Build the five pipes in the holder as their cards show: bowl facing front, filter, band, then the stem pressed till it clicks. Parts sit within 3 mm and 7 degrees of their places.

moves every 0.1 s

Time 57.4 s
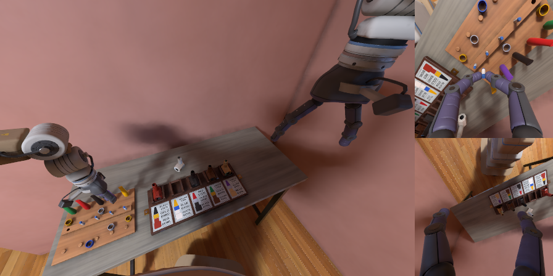C543 R557556308500600500400500510126t500426646i500574647e591484261 L408638310500600500408500540003t500509646i500490647e372545280 E506543

L546490521
L545490520
L546490520e537492533
L546490520e539491530
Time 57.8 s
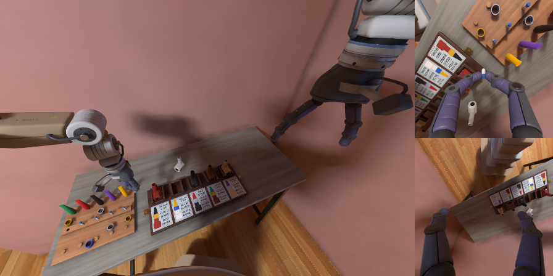C543 R557556307500600500400500509126t500426646i500574647e591484260 L428635320500600500408500539003t500509646i500490647e387542296 E506543

L541490518e537488524
L531492513e531489517
L520495508
L508497503
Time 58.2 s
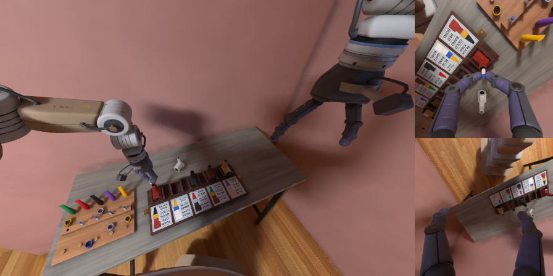C543 R557556307500600500400500510126t500426646i500574647e590484260 L441632326499600500408500539003t500509646i500490647e400538303 E506543

L502498500
hold
L500499498
hold
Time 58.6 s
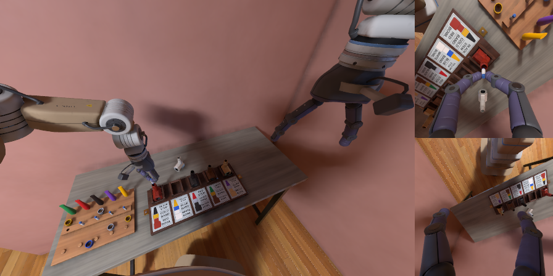C543 R557556307500600500400500510126t500426646i500574647e591484260 L442632327500600500408500539003t500509646i500490647e400539304 E506543

L500502499
L499505499
L500506499
L500507499
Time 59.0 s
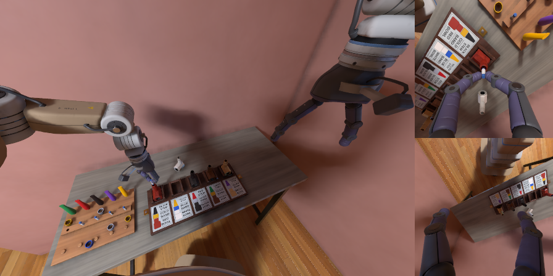C543 R557556307500600500400500510126t500426646i500574647e591484260 L442634327500600500408500539003t500509646i500490647e400540304 E506543

L500509499
L500511498
L500510498
L501508499
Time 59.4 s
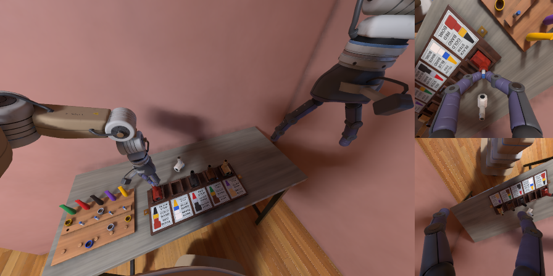C543 R557556307500600500400500510126t500426646i500574647e591484260 L442639327500600500408500539003t500509646i500490647e401543304 E506543

hold
hold
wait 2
Lt500494498i500510496
L500499498500499500500t500498499i500504499
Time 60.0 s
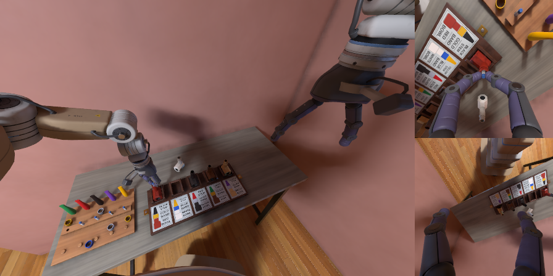C543 R557556307500600500400500510126t500426646i500574647e591484260 L442640327500600500408500539003t500510646i500490647e401544304 E506543

Lt500501500i500499500
L500498499500499500500t500503500i500497500
Lt500505500i500495500
L500496499500499500500t500517499i500484499
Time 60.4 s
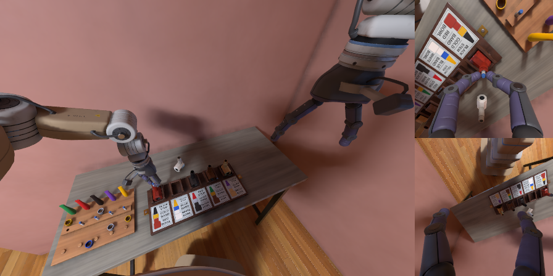C543 R557556307500600500400500510126t500426646i500574647e591484260 L442640327500600500407500538010t500513646i500487647e401544304 E506543

L500490498t500516500
L496485497500498500500
L482490492500495500500i500495500
L468497486500492500500
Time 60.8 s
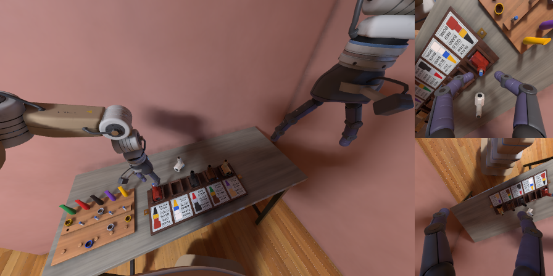C543 R557556307500600500400500510126t500426646i500574647e590484260 L438636325500600500406500534040t500528646i500472646e396542302 E506543

L458504483500489500500
L453509482500488500500e465502475
L452511481500487500500e466503472
L454510481500487500500
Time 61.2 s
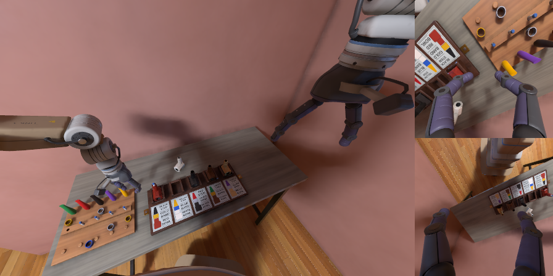C543 R557556307500600500400500509126t500426646i500574647e591484260 L419640318501600500401501516040t500529646i500472646e381543291 E506543

L455510481500488501500
L453510481500488501500
L453510481500487501500
L453510481500487500500
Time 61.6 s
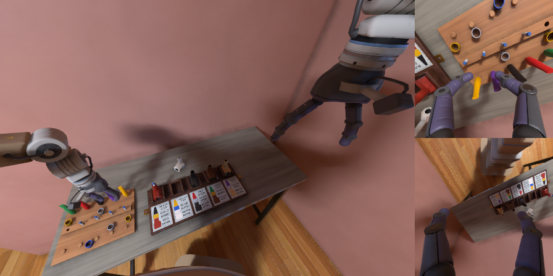C543 R557556307500600500400500510126t500426646i500574647e591484260 L401644311500600500400500500041t500529646i500472646e369546275 E506543

L454510482500488500500
L453510482500487501500
L455509482501487501500
L456509482501488501500
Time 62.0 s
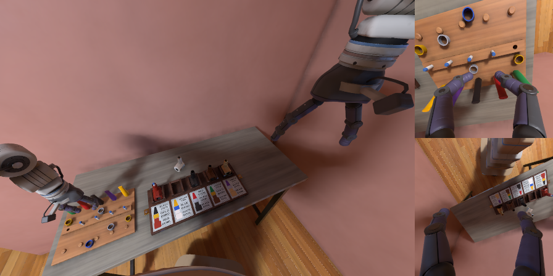C543 R557556308500600500400500510126t500426646i500574647e591484261 L377650302500600500402500478041t500529646i500472646e363548261 E506543

L458509483500489500500
L462508484500490500500
L473505488500493501500
L484502493500495501500
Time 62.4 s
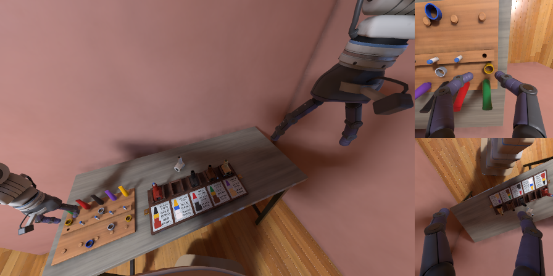C543 R558556308500600500400500510126t500426646i500574647e591484261 L361654296501600500407500464041t500529646i500472646e361549254 E506543

L493500496
L499499498
hold
hold
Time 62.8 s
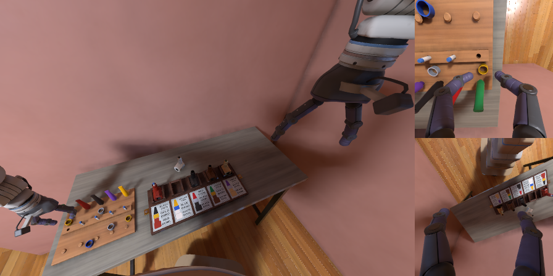C543 R558556308500600500400500510126t500426646i500574647e591484261 L359655296500600500408500462041t500529646i500472646e361549254 E506543

L502504499t500495500i500505500
L502509498
L502512499t500495500
L502511499t500495500i500505500
